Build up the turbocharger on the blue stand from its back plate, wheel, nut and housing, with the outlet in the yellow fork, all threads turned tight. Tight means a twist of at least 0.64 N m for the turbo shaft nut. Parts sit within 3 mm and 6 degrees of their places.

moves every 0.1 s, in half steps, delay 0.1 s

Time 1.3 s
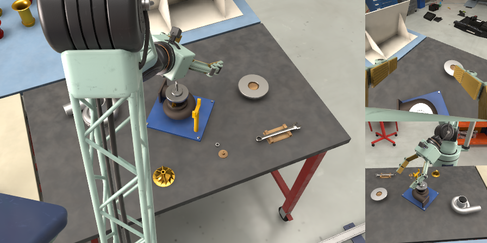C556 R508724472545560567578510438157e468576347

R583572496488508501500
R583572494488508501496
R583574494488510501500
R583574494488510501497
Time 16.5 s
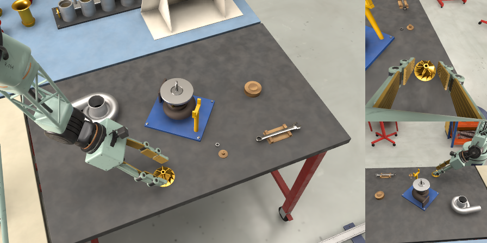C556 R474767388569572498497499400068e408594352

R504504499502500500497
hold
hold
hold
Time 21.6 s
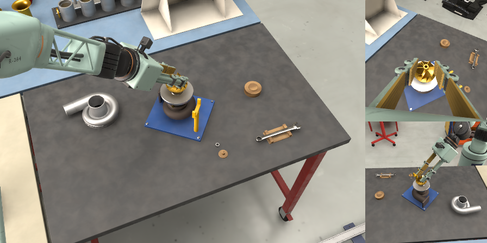C556 R486729452550572547568500427048e417584333

R500532500500500500490
R500530500
R500518500
hold
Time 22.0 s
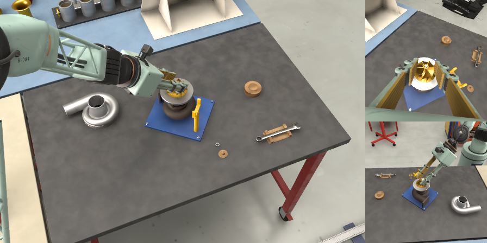C556 R486735452550572547568500427048e418587337

hold
hold
hold
R500500500
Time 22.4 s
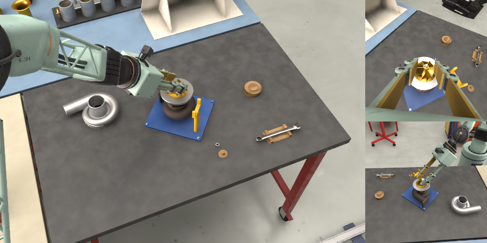C556 R486736452551572547568500427048e418587337

hold
hold
hold
hold
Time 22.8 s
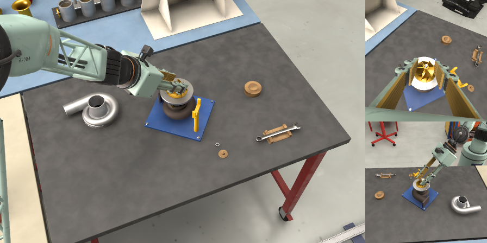C556 R486736452550572547568500427048e418587337

hold
hold
hold
R502502500500500500518
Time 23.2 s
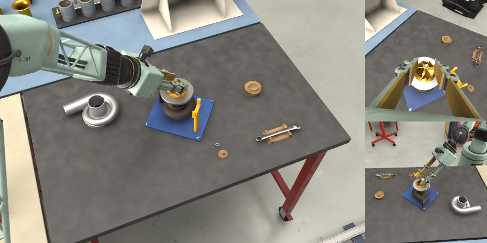C556 R486736452550572547568500427048e418587337

R502504502500500502500
hold
hold
hold
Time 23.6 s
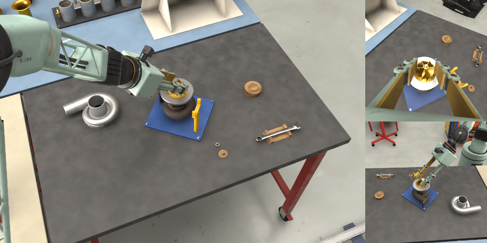C556 R486736452550573547568501427058e419587337

hold
hold
hold
R494470493
R491440486500502500497
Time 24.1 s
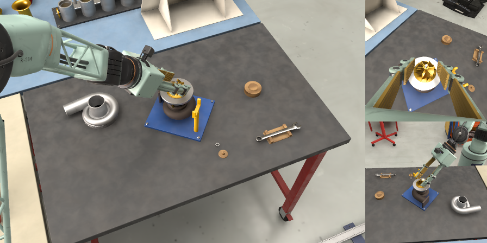C556 R486736452550573547568500427066e419587337

R499432476502508502500
R516452472501516506495
R541470462502526508500
R553478453504534509497
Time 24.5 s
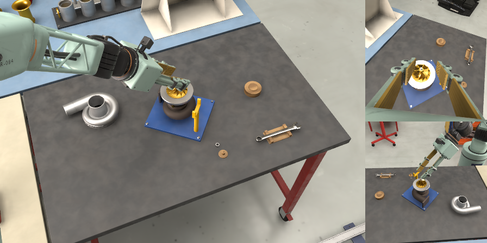C556 R488723447552573544562503422061e416582328

R557492454505538511500
R554496455503538512500
R554500455501538512500
R554504457501538514494
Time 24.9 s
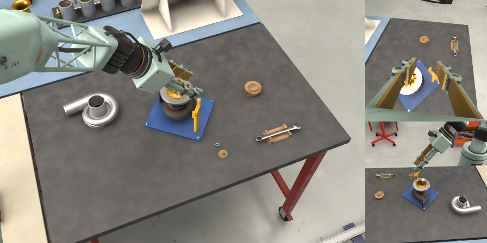C556 R499721437555577533539511408058e418581325

R551514460502536516500
R547526463502536516500
R542536466500536516500
R535540472498534519495
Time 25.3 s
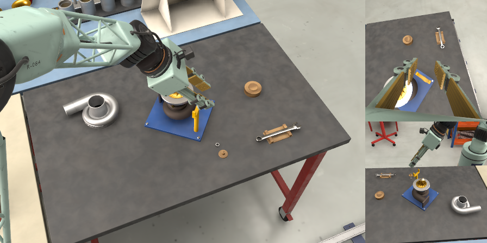C556 R510725429552583520512516402052e424583326

R526546478499532521500
R520548481500532520497
R519552483501532522500
R519556485499530525500
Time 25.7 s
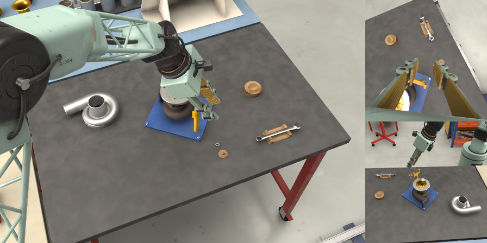C556 R515734424542591508485516402045e432588333

R516560488499528525500
R514564489499528525495
R513564487502528526500
R515564486502528528500
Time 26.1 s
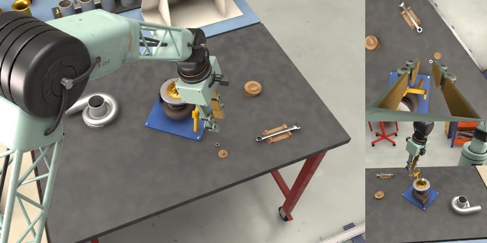C556 R519747421525597500462510408039e443595340

R515560486504528528500
R514558491504526526497
R510548490503522522500
R507536494504516518500
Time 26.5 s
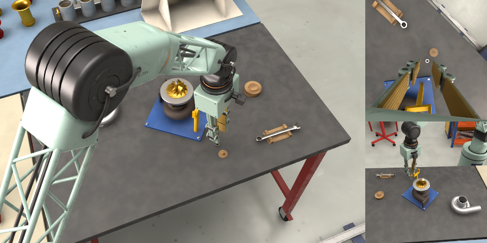C556 R522760419506600499442502418037e457604345

R503518495
hold
R500500500500500500500
R500500500
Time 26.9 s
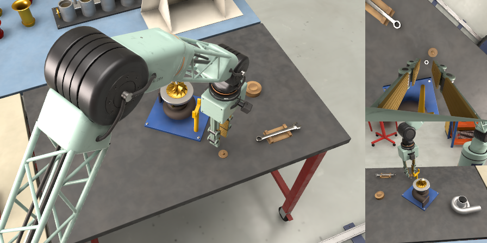C556 R522764418500600500438500421036e462608346

hold
R500498500500502500497
R500504500500508500500
R498510500500516500495
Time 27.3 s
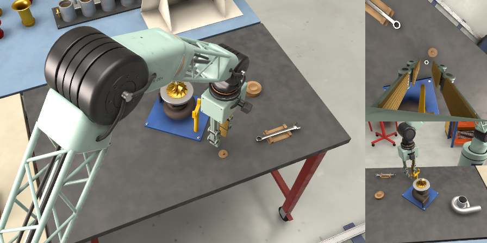C556 R522764418500600499437499422036e462608346

R498516500500524500500
R498518500500530500497
R500520498500532500500
R498520498500530500496
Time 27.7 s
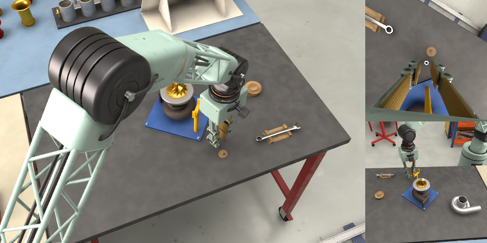C556 R522767418500600499424499436028e463609347

R498520498500524500500
R498520500500518498497
R500520500502512498500
R500520500
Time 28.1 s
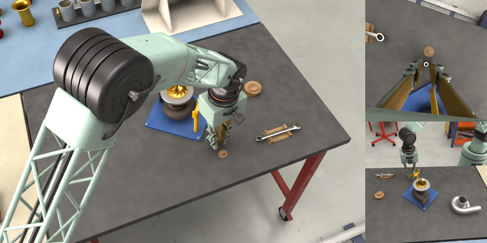C556 R522771418500600499414500449022e464611348

hold
R500504502500500500500
hold
R500500500
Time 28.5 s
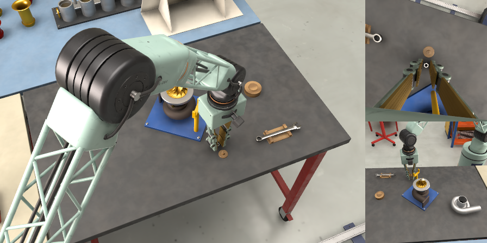C556 R522774418500600500413500450022e465612349

R500498500500500500478
hold
R500500500
hold
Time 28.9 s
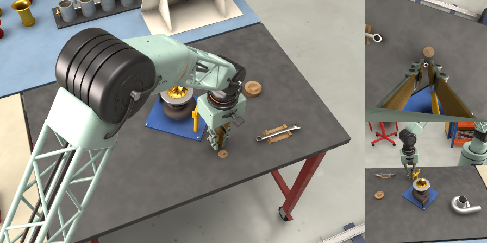C556 R522773418500600500413500450013e465612349

hold
hold
hold
hold
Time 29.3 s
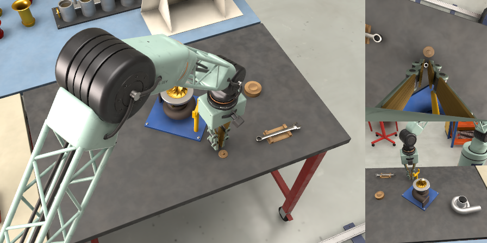C556 R522773418500600500413500450011e465612349

R500468500500498500500
R497434503500494500500
R488404509500484500500
R481402517498472500500
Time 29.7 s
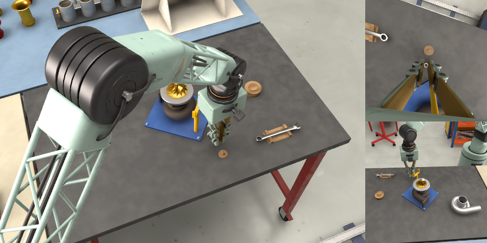C556 R521764418501600501415501448011e462608346

R477398517497464503500
R476398522498460502500
R472404523498460502500
R469406525498462502500
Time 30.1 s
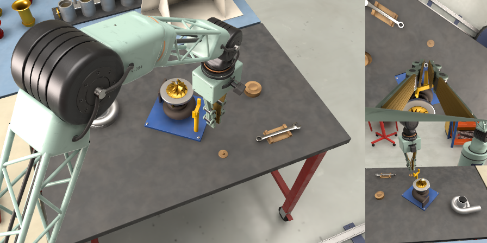C556 R516742422501600500432501427011e454600341

R466418530498462502500
R461428535498460502500
R450446544498460500500
R440462550498460500500
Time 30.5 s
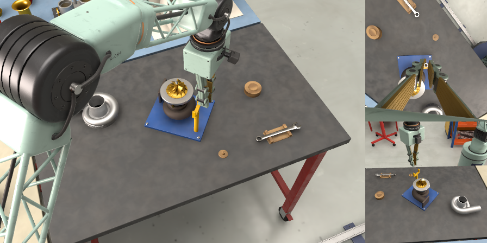C556 R509725429501600500456500410011e447596339

R428482561500460502500
R423496566500462502500
R419510569500462502500
R421514567500462502500
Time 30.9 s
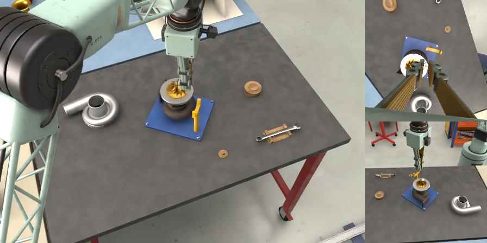C556 R493721442501600499483499401011e440596344

R436516555502468502500
R453512539503478503500
R474506522503488503500
hold
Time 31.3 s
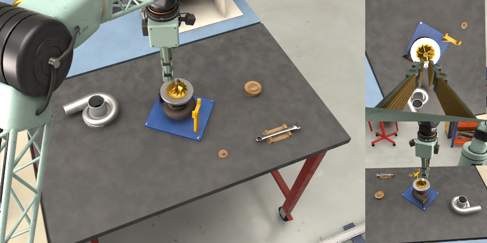C556 R480724452501600499504499400011e434599352

R502502500502500502500
hold
hold
R520504500
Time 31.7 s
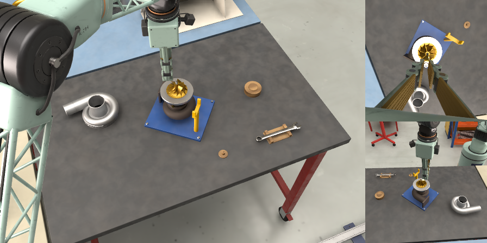C556 R480724453500600500505500400011e434600352

R539508501
R537516502
R521518501
R508514500
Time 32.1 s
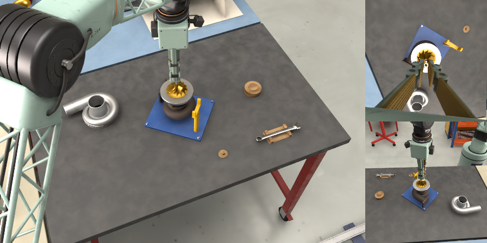C556 R487727453499600499505499400011e438602353

R504512499
R500512500
R500510500
R500510500
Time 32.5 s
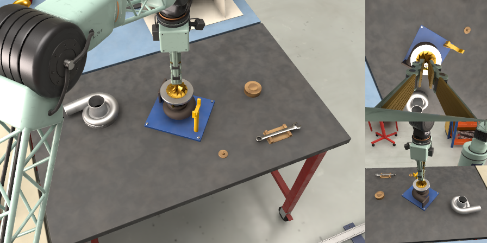C556 R487729453500600500505500400011e438603354

R500508500
hold
hold
R500506500500534500500
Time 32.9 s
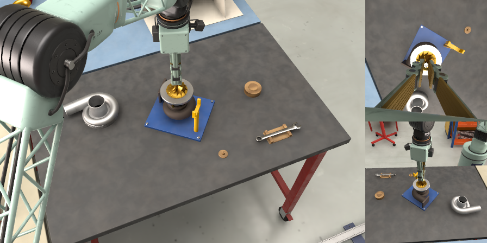C556 R487730453500600500505500400011e438603354

R500506500500568500500
R500506500500584500500
R500506500500584500500
R500506500500584500500
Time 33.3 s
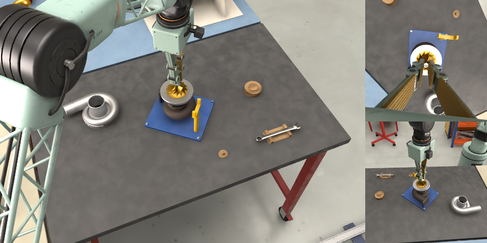C556 R487730453500600500458500409011e438603354

R500506500500584500500
R500504500500582500500
R500504500500582500500
R500504500500584500500
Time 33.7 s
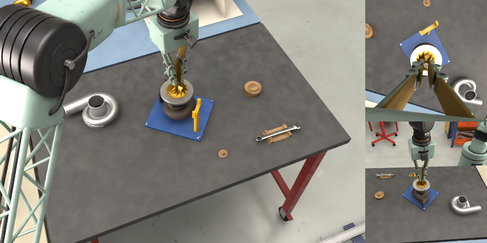C556 R487730453500600500413500450011e438603354

R500504500500584500500
R500504500500584500500
R500504500500584500500
R500504500500584500500
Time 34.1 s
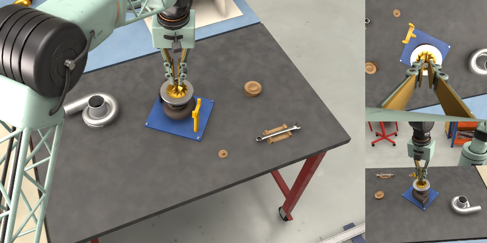C556 R487730453500600500401500510011e439603354

R500504500500584500500
R500504500500584500500
R500504500500582500500
R500504500500582500500
